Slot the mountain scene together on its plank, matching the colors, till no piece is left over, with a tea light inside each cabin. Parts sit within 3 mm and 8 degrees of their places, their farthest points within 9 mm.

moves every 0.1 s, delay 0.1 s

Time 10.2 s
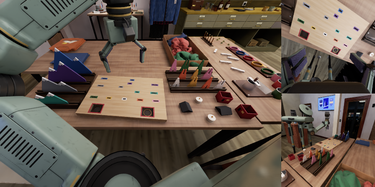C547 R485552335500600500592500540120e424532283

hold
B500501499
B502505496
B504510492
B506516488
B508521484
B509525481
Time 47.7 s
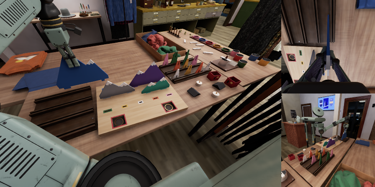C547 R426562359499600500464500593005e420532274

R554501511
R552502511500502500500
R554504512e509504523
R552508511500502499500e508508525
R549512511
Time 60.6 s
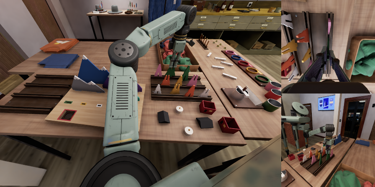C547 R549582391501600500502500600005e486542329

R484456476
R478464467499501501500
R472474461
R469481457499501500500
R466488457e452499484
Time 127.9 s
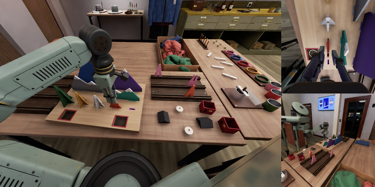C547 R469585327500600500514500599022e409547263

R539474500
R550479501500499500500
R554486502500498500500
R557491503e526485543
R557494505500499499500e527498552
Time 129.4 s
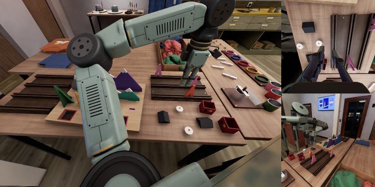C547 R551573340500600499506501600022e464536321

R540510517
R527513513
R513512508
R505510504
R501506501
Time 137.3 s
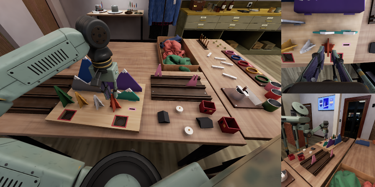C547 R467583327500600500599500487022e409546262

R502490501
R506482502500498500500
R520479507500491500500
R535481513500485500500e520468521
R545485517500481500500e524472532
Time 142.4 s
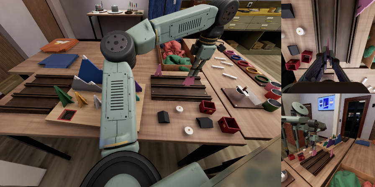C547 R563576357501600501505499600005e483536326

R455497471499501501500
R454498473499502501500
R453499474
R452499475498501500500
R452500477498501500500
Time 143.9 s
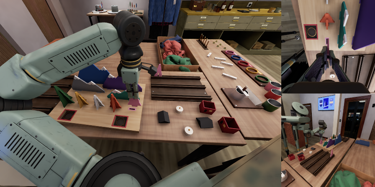C547 R490582324500600500512500599005e415547281

R495509499e497494488
Re499496495
hold
hold
hold
hold
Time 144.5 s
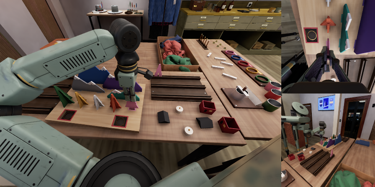C547 R488584324500600500512500599005e414546278

R500502500500501500500
R500504500
R500506500
R500506500
R500506500
R500506500
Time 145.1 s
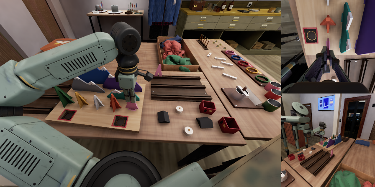C547 R488586324500600500513500599005e414547278

R500506500
R500505500
R500504500
hold
hold
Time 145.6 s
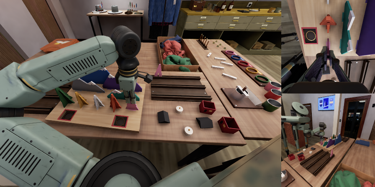C547 R488588324500600500513500599005e413548278

R500502500
R500500500500500500516
hold
hold
hold
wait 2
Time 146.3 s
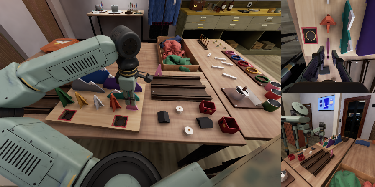C547 R488588324500600500513500599022e413548278

R500498500
R500489500
R501479502
R507473511
R514472522500499500500
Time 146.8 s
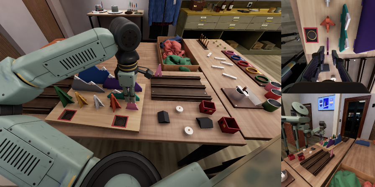C547 R489582325500600500513500599022e414546279

R521477534
R525484542500498500500
R527490545
R527493546501498500500
R527496546
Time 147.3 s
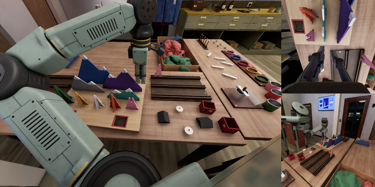C547 R501572345500600499510501599022e428537294

R527497546501499500500
R528498546501498500500
R528499546
R527501546501498500500
R527503546
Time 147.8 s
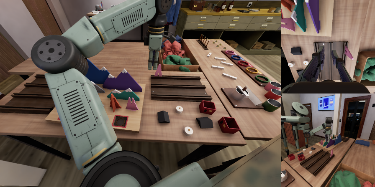C547 R516570370500600499507501600022e448534312

R527505546502498499500
R526507543
R519511532501499500500
R513514522
R506514512
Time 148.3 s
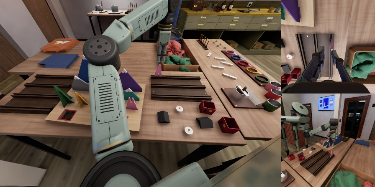C547 R528574390500600499505501600022e471538325

R502510505
R500505501
hold
hold
hold
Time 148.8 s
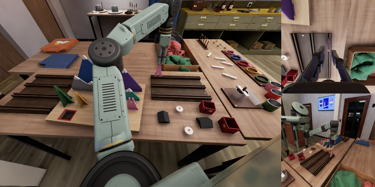C547 R529577392500600500505500600022e473541326

hold
R500508501
R500515501
R499517501
R500514501500499500478
R500510500
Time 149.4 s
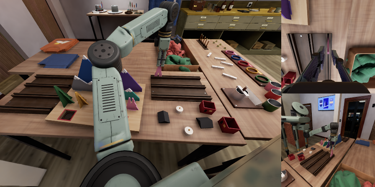C547 R529582393500600500505500600022e471543327

R500507500500500500500
hold
hold
hold
hold
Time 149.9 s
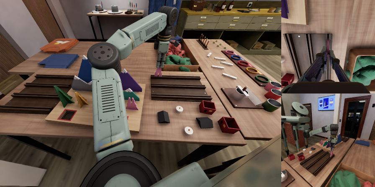C547 R529585393500600500504500600005e470544327

hold
R500489499
R499478497500502500500
R493468487500509500500
R486464476500517500500
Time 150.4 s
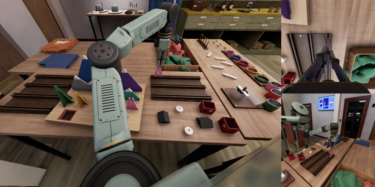C547 R529579392500600500507500600005e470540325

R479467467500523500500
R476472461499527500500
R475478458499529500500
R474480456499530500500
R473482454499531501500
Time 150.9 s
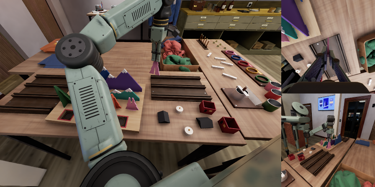C547 R517564372501600501551499586005e452535314

R473484455499532501500
R473487455498532500500
R472488454498532500500e469507478
R472490454499532501500e470501472
R472492453499533501500e470497465
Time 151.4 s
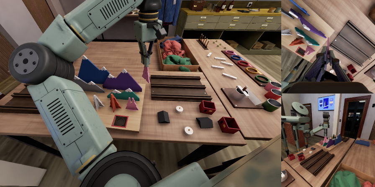C547 R504556350501600501587499549005e437536305

R473495453499532500500e471497462
R474499455498531500500e473500463
R479505465498525501500e478505471
R486510477499516500500e485509482
R492511487499509500500e490506488
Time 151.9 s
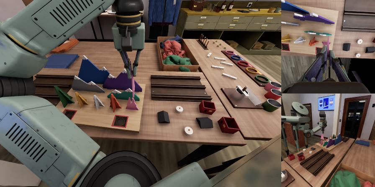C547 R491555327500600501600500496005e423537286

R497508495499504500500e495500491
R500505499
R500502500
hold
hold
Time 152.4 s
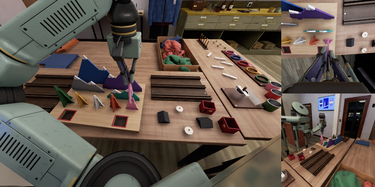C547 R488558324500600500599500487005e420538282

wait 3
R500502501
R499504501
R499507501
R500510500
R500515500
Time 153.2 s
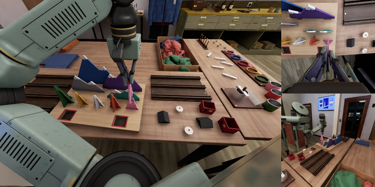C547 R488560324500600500599500487005e419540282

R500520500e495502491
R500523500e495496485
R500524500e495499489
R500523500e495507496
R500524500
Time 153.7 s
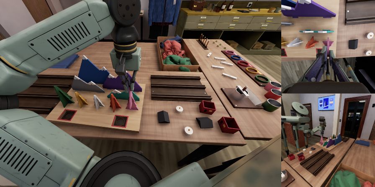C547 R488570324500600500599500487005e417540279

R500520500
R500516500
R500512500
R500509500
R500507501
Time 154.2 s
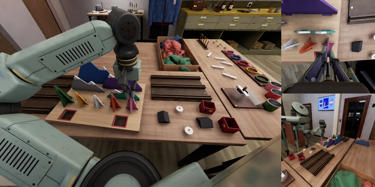C547 R488580324500600500599500487005e415544278

R500505501
R500504500
hold
hold
R500501501
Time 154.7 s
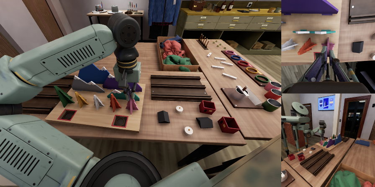C547 R488581324500600500599500488005e414545279

R500500501
R500499500
R500499500500501500516
hold
hold
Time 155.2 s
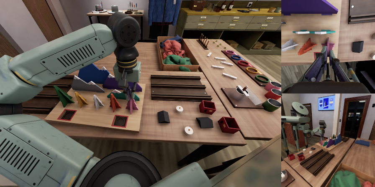C547 R488581324500600500599500487009e415545279

hold
hold
hold
R500499500
R501490500500499500500
R505481500500496500500
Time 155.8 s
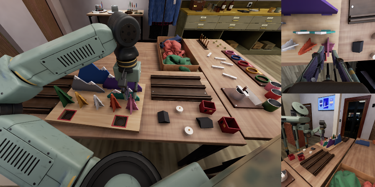C547 R488581324500600500599500487022e415545279

R518479500500489500500e514473503
R532482501500481500500e522466509
R543491502500474500500e526477524
R549501502500470500527e527492539
R551509502500469500500e529501546
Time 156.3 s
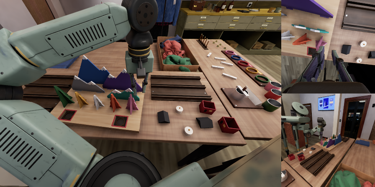C547 R501572325500600500599500513022e423533284

R551512501501469500500e531506546
R549516501501469499500e533511544
R549519501500469499500e536512542
R547522502500471499500e536512537
R545525501501472499500e537511532
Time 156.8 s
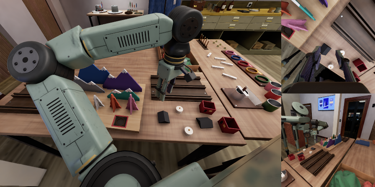C547 R528579325499600500576501565049e441536308

R541528501501475499500e534516529
R536531501500477499500e530515524
R525528501500484499500
R515522501501491499500
R506515501501496499500
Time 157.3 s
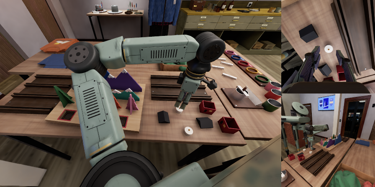C547 R548594326499600500542501591049e459542322

R502510500
R500505500
R499502500500500500500
hold
hold
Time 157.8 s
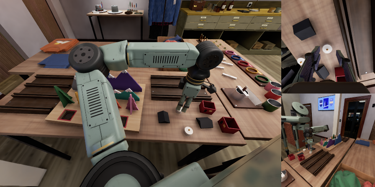C547 R550599326500600500538500592049e460543323

hold
R499506499
R498513499
R498515499
R499513499500500500481
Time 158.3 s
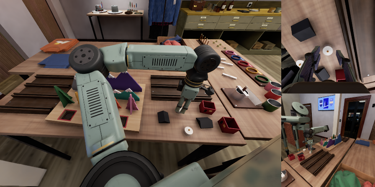C547 R549603325500600500538500592049e459545323

R499510499
R500507500
hold
hold
hold
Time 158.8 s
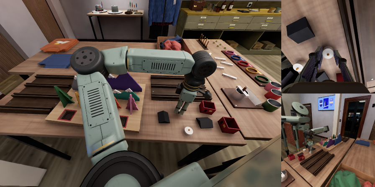C547 R549606325500600500538500592034e459546324

R500500500500500500495
hold
hold
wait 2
R500489500
R499475500
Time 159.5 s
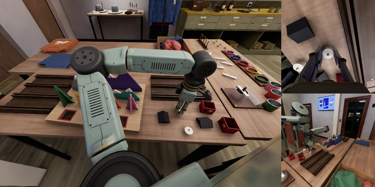C547 R549604325500600500538500592033e459545323

R497461499
R493452498
R483451495499499500500
R472455492499498500500
R462465489500497500500
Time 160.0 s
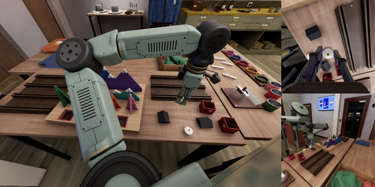C547 R544583324501600500537500593033e456538319

R453475487500497501500
R448485488499497501500
R445490488499497501500
R444494488499497501500
R445497489499497501500e459513461
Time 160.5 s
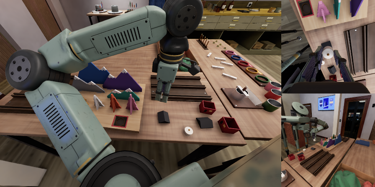C547 R518572317501600501533499595033e435539305

R444499491500497501500e460507450
R444500492500497501500e463500439
R442502493499497501500e468497431
R443502494499496501500e475499433
R443503495500496501500e482498432
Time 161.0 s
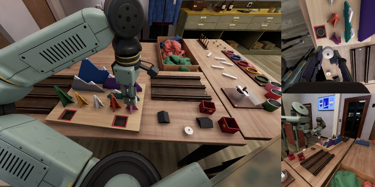C547 R488571313501600500527500596033e415543276

R444504496500497501500e488500437
R445506497500497501500e494501444
R445507500500497501500e498500449
R443508501500497501500e500502455
R443510501500497501500e502502462
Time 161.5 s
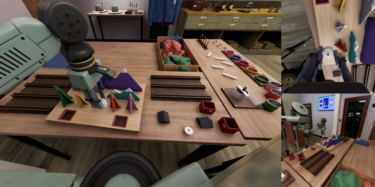C547 R457574311501600500521500598033e409544244

R445512503500497501500e503502470
R445515504500497501500e501506477
R446518505500497501500e503501481
R448522506501497501500e502503486
R452526506501497501500
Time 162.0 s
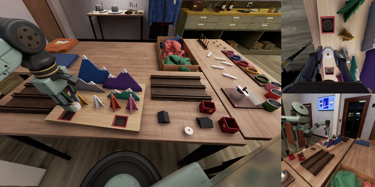C547 R428582313501600499516500599033e410545229

R457530507500497501500
R468530506500498501500
R481526504
R490519502
R496512501
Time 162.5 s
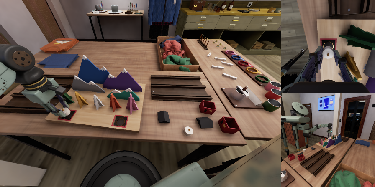C547 R410597315500600500513500599033e407554226

R500506501
hold
hold
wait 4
R499502501
R498504501
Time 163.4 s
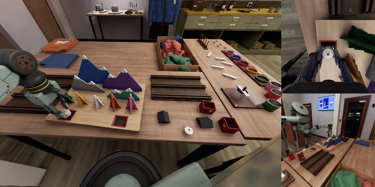C547 R410598315500600500513500599033e407555227

R498505501
R499506500
R500507500
R500507499
R500505500
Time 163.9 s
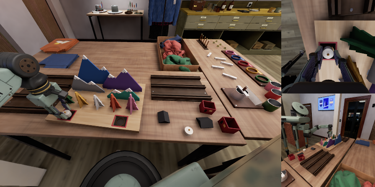C547 R410602315500600500513500599033e407557226

R500504500
R501503500
hold
R500502500
hold
hold
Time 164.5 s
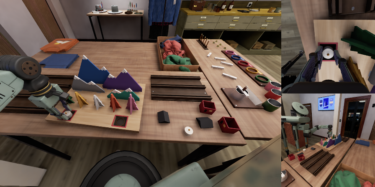C547 R410603315500600500512500599033e407557226

R500501500
R500500500500500500516
hold
hold
hold
hold
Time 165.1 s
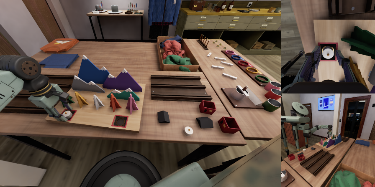C547 R410603315500600500512500599050e407557226

hold
R500498500
R500488500
R503476500
R512465501
R523459502500499500500
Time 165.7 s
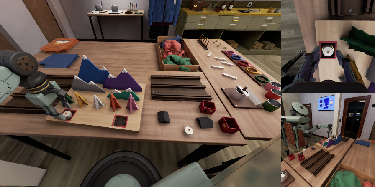C547 R410598315500600500512500599049e407555227

R535463503
R545469503
R550477502499499500500e507476511
R552483502e508476512
R555487501500499499500e508479513
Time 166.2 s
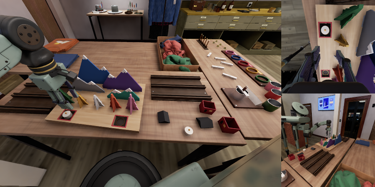C547 R430580317499600500511500599049e411542232

R556490500e503490520
R556491499500499499500e499496525
R556493498
R555496497500499499500e504491528
R556497495500499499500e503496535
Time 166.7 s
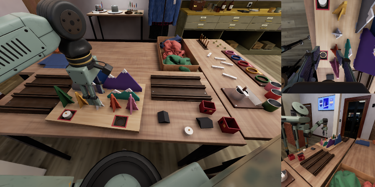C547 R462574316499600500510500600049e414533245

R557498494500499499500e503499542
R556498494e506499546
R556499492500499499500e509503554
R556500491e514501555
R556502490500499499500e520501556
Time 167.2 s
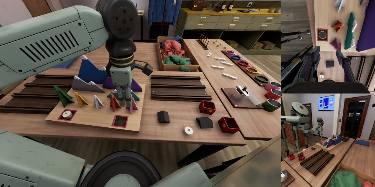C547 R489572313499600500508500600049e416532265

R555502489500499499500e526504560
R555504488e532507563
R554505488499499499500e538505559
R554507486e543503553
R553510485500499499500e548506550
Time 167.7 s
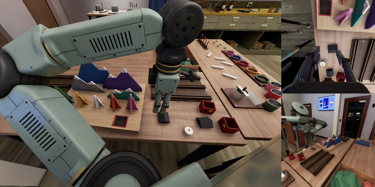C547 R522574306499600500506500600049e437533302

R552515484e551508546
R550521485500499499500e552511541
R542530486e548520537
R534537488e540525531
R523538492e525519519
